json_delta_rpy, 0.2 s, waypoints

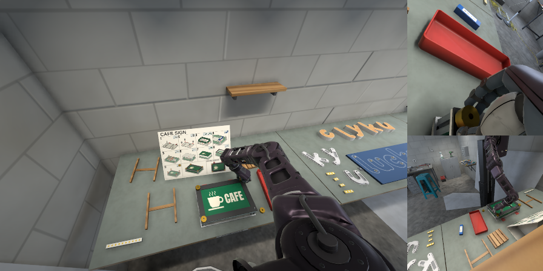R 403 -430 895, 0 0 -100, -70 -71 0, 22, tips 12 22 105, 20 56 106, 5 56 105, -9 34 55, -18 33 50. Base. Head -28 42. Camera 125 -43 1608, 66 -34 -67, -47 -89 0

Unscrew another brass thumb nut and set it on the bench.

{"arm": {"position": {"x": 2.2, "y": 0.8, "z": 1.9}, "rotation": {"roll": 0.0, "pitch": 0.1, "yaw": -15.0}, "grip": 0.07, "thumb": {"thumb_x": 1.0, "thumb_y": 0.0, "thumb_z": 0.0}, "index": {"index_x": 0.0, "index_y": -5.0, "index_z": 0.0}, "middle": {"middle_x": 0.0, "middle_y": -5.0, "middle_z": 0.0}, "ring": {"ring_x": -0.2, "ring_y": 0.2, "ring_z": 0.1}, "little": {"little_x": 0.3, "little_y": 0.0, "little_z": 0.3}}, "base": {"forward": 0.1, "left": 0.1, "turn_left": 0.0}}
